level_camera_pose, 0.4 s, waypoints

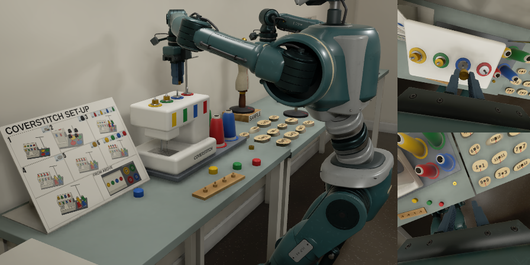R 259 300 1741, -1 100 1, 67 0 74, 38. L -73 296 1576, 0 100 0, 53 0 85, 21. Base. Camera 599, 0 30 96, 100 0 0
R565575685499600501567500574038 L482574644500600500553500585021 B500500500

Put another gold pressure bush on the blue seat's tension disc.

L482576644500600500553500585015
